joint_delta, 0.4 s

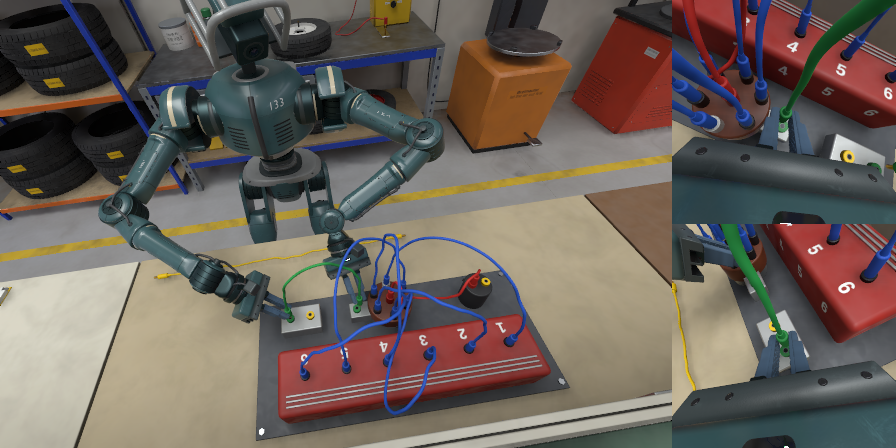R joints 73 27 -87 79 -80 42 -35, 556 13 117, 18 68 -71, 97 -25 0, 14. L joints 91 40 -117 111 -148 71 106, 544 203 111, 69 18 -70, 26 -97 0, 14. Torso joints 414. Base. Camera 900 157 832, -65 2 -76, 12 99 -8

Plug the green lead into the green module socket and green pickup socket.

R491509496511493490500486 L488490503494501500506486 B500500500
